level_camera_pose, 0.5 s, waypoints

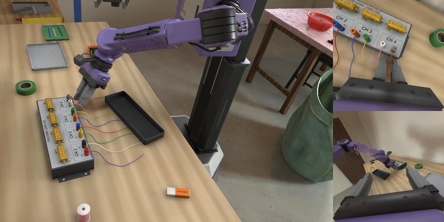R -151 405 1088, -4 7 -100, -99 15 5, 94. L -183 594 725, -40 86 -31, -62 0 78, 18. Camera 630, 10 63 77, 99 -16 0
R462601522496507400401515505094 L454649431460586469438500578018

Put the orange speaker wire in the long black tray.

L454649431461586469438500578011
